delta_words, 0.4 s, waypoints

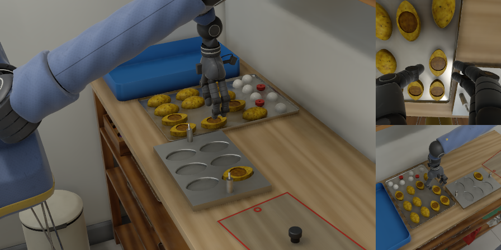R 27 886 1779, 0 100 0, 34 0 -94, 66, tips 0 -45 176, 15 43 178, -15 44 178. Base. Camera 958, -3 47 88, 100 6 0

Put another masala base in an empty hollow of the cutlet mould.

R down 5 close 2t500503500i500498500m500498500 B500500500
